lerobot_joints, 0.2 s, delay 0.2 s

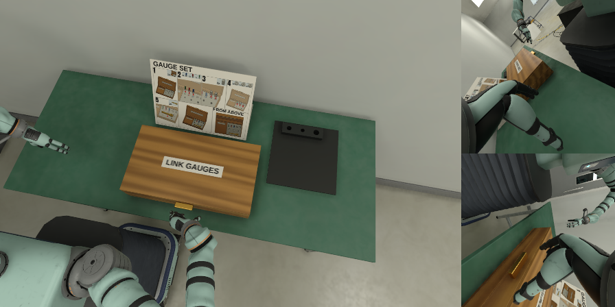R joints 77 138 -111 141 -41 35 37, 247 -360 147, 53 -1 -85, 2 100 0, 61, tips 12 -11 103, 12 89 104, 5 37 62. L joints 131 67 -143 117 -18 36 81, 391 172 183, 0 0 -100, 1 100 0, 81, tips 13 11 103, 18 -88 105, 3 -90 105. Torso joints 293. Base. Camera 141 -545 1107, 35 7 -93, 18 -98 0
{"right_j1.pos": 77.2, "right_j2.pos": 138.1, "right_j3.pos": -111.4, "right_j4.pos": 140.9, "right_j5.pos": -40.8, "right_j6.pos": 35.2, "right_j7.pos": 36.9, "right_grip.pos": 76, "right_thumb_x.pos": 12.2, "right_thumb_y.pos": -10.7, "right_thumb_z.pos": 103.1, "right_index_x.pos": 12.4, "right_index_y.pos": 88.8, "right_index_z.pos": 103.8, "right_middle_x.pos": 4.9, "right_middle_y.pos": 36.8, "right_middle_z.pos": 62.4, "left_j1.pos": 131.4, "left_j2.pos": 67.3, "left_j3.pos": -143.4, "left_j4.pos": 116.9, "left_j5.pos": -18.2, "left_j6.pos": 36.2, "left_j7.pos": 80.9, "left_grip.pos": 100, "left_thumb_x.pos": 12.6, "left_thumb_y.pos": 10.6, "left_thumb_z.pos": 103.2, "left_index_x.pos": 18.0, "left_index_y.pos": -87.6, "left_index_z.pos": 104.8, "left_middle_x.pos": 3.3, "left_middle_y.pos": -89.9, "left_middle_z.pos": 105.5, "t1.pos": 292.8, "forward.pos": 0.0, "left.pos": 0.0, "turn_left.pos": 0.0}

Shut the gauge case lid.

{"right_j1.pos": 77.4, "right_j2.pos": 145.7, "right_j3.pos": -104.9, "right_j4.pos": 131.5, "right_j5.pos": -40.5, "right_j6.pos": 56.2, "right_j7.pos": 27.2, "right_grip.pos": 76, "right_thumb_x.pos": 12.2, "right_thumb_y.pos": -11.0, "right_thumb_z.pos": 103.5, "right_index_x.pos": 12.2, "right_index_y.pos": 88.1, "right_index_z.pos": 104.4, "right_middle_x.pos": 4.9, "right_middle_y.pos": 37.0, "right_middle_z.pos": 62.3, "left_j1.pos": 131.3, "left_j2.pos": 67.2, "left_j3.pos": -143.4, "left_j4.pos": 116.8, "left_j5.pos": -18.1, "left_j6.pos": 36.2, "left_j7.pos": 80.9, "left_grip.pos": 100, "left_thumb_x.pos": 12.7, "left_thumb_y.pos": 10.6, "left_thumb_z.pos": 103.4, "left_index_x.pos": 18.1, "left_index_y.pos": -89.7, "left_index_z.pos": 104.6, "left_middle_x.pos": 3.4, "left_middle_y.pos": -90.1, "left_middle_z.pos": 105.4, "t1.pos": 292.8, "forward.pos": 0.0, "left.pos": 0.1, "turn_left.pos": 0.0}
